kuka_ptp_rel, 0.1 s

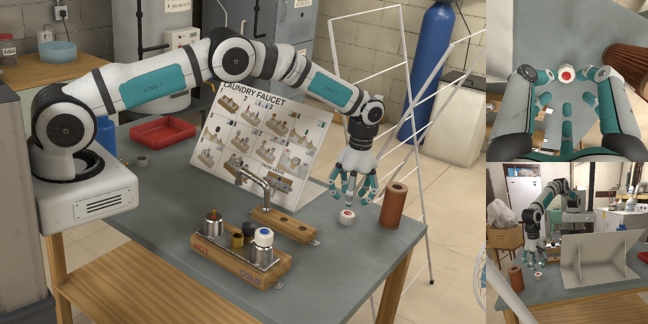R joints 17 65 53 0 62 96, 748 -212 937, 1 -1 -100, -39 -92 0, 58, tips 0 -37 147, 35 -11 147, 22 30 147, -22 30 146, -35 -11 147. Torso joints 756. Base. Camera -242 -914 1609, 58 68 -45, 78 -62 6

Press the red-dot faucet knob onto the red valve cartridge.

PTP_REL {A1 0.01, A2 0.50, A3 -0.17, A4 0.00, A5 -0.34, A6 -0.01}
GRIP(57.6)
